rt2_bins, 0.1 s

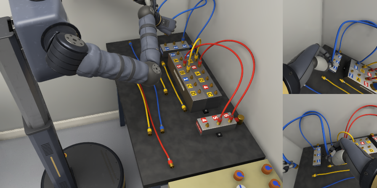R 614 123 1134, 30 61 -73, 82 -55 -13, 0, tips 15 37 124, 17 59 125, 7 45 62, -10 43 56, -22 42 51. L 642 302 1116, 30 -62 -73, -83 -54 12, 0, tips 15 -37 125, 16 -58 126, 7 -45 63, -10 -43 56, -22 -42 51. Base. Camera 8 -914 1888, 28 63 -72, 91 -41 0

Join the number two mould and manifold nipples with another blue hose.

0 137 127 119 128 125 127 255 128 128 128 128 128 128 128 128 128 128 128 128 128 128 128 140 125 114 128 126 129 255 128 128 128 128 128 128 128 128 128 128 128 128 128 128 128 128 128 128
